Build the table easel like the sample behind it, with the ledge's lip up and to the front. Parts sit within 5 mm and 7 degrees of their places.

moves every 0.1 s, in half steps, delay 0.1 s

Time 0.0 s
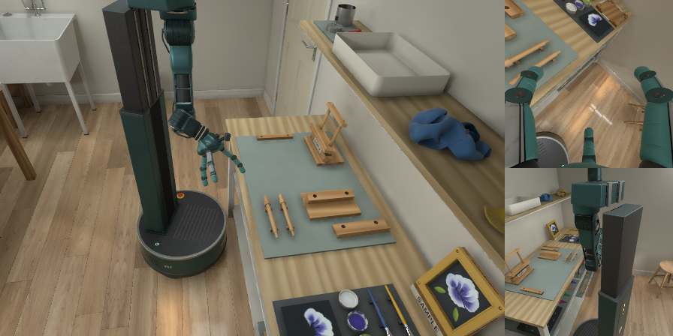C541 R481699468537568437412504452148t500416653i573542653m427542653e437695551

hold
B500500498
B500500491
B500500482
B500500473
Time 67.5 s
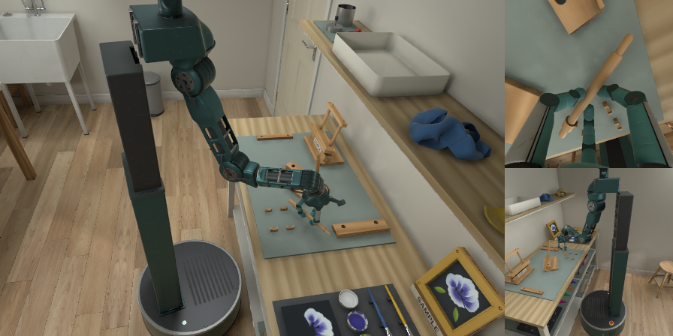C541 R567740462498600502424500435024t500485653i520511652m480511653e493690472

R481490521500490482500
R481488523499488480500
R477486525499486476500
R474484532498482472500
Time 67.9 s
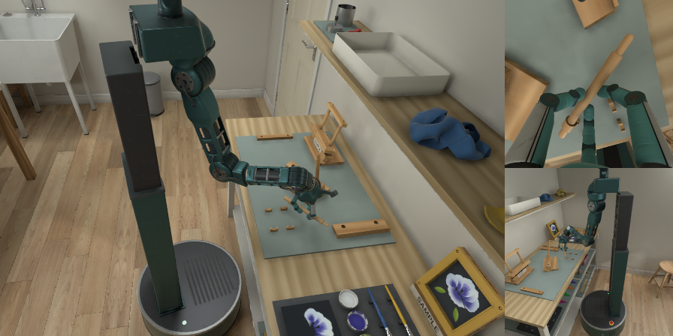C541 R564737466511599502429509430024t500485653i520511652m480511653e484693475

R472484534500480470500
R471482536500480468500
R473482536500482468500
R475484536500482468500
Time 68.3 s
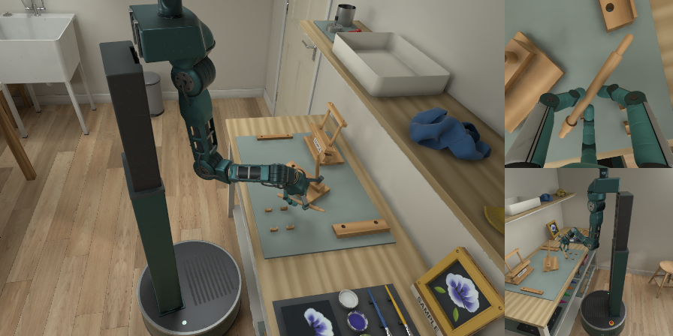C541 R558733473533594504444523420024t500485653i520511652m480511653e469697481

R479484535500480470500
R481484537500480470500
R483484537500480468500
R481484537500480468500
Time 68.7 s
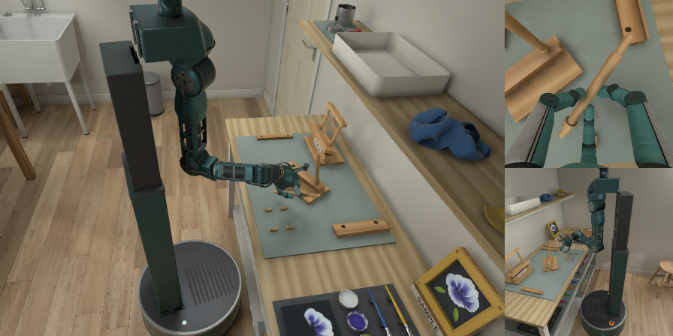C541 R554729482554584510463534414024t500485653i520511652m480511653e456697486

R483482537498480468500
R485484536498482468500
R487484536500480468500
R489484536500480468500
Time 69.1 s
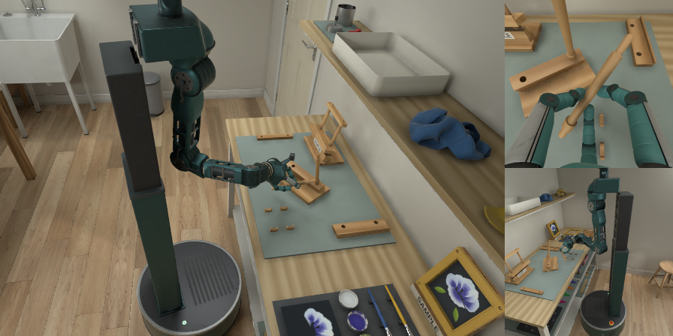C541 R550725491572566519488539409024t500485653i520511652m480511653e447696490

R491484536500480468500
R493484537500480468500
R493484537500480468500
R495484537498480468500
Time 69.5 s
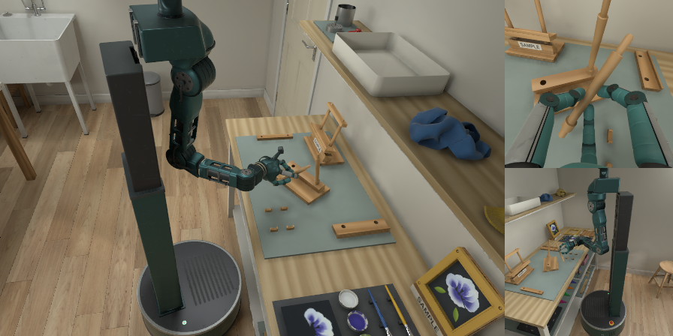C541 R549720499583547531512539409024t500485653i520511652m480511653e443695492

R497484537498480468500
R499484536500480468500
R499484536500480468500
R501484538498480468500
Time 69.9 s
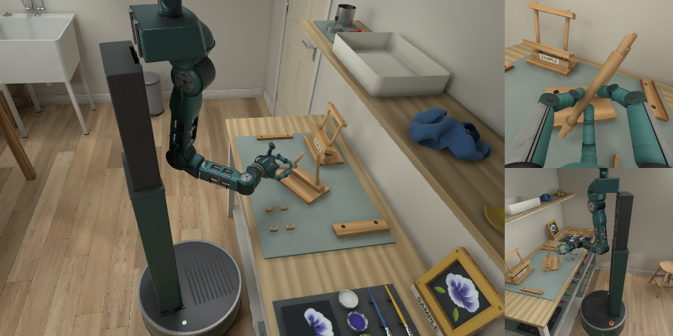C541 R548716508586526543534533412024t500485653i520511652m480511653e443695491

R503484538498480468500
R505484538500480468500
R507484537500480470500
R507484539498480468500
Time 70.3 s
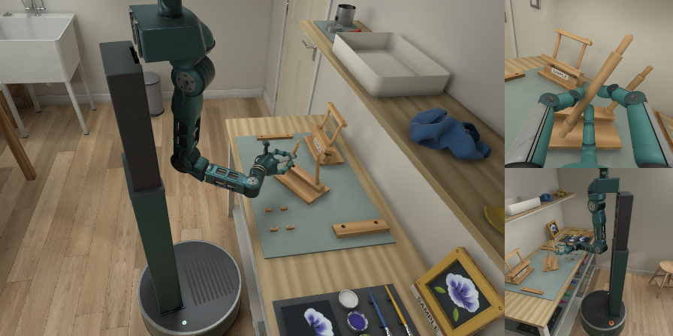C541 R549712517583506555553521418024t500485653i520511652m480511653e448696488

R509482539498480468500
R511484537500482470500
R511490535500482472500
R510496529499484476500
